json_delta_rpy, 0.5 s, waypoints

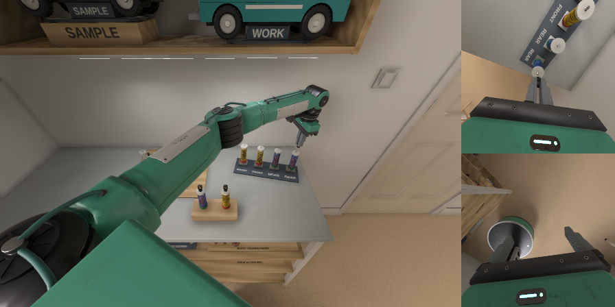R 413 -429 145, 0 0 -100, 0 -100 0, 110. L 798 87 191, 0 0 -100, 73 69 0, 7. Base. Head 31 41. Camera 128 40 661, 64 38 -66, 51 -86 0

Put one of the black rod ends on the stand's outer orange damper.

{"right": {"position": {"x": 0.1, "y": 0.3, "z": 0.1}, "rotation": {"roll": -0.2, "pitch": -0.1, "yaw": 0.0}}, "left": {"position": {"x": 0.1, "y": 0.1, "z": -6.5}, "rotation": {"roll": -0.2, "pitch": -0.1, "yaw": 0.1}, "grip": 0.00}, "base": {"forward": 0.1, "left": -0.3, "turn_left": 0.0}, "head": {"pan": -0.2, "tilt": 0.0}}
